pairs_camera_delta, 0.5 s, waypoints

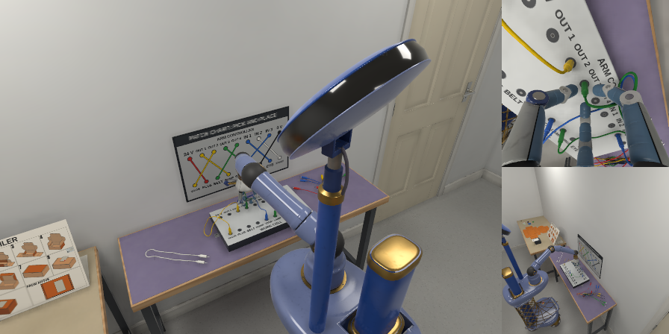R -22 172 1633, 6 82 57, 55 -50 66, 27, tips 0 -22 146, 19 11 146, -18 10 146. Base. Camera 1157, -6 -82 -57

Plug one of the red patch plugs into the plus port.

position x=-5 y=-73 z=-50 grip=-1 thumb thumb_x=+0 thumb_y=+1 thumb_z=+0 index index_x=+0 index_y=+0 index_z=+0 middle middle_x=+0 middle_y=+0 middle_z=+0 | base forward=+0 left=+0 turn_left=+0.0
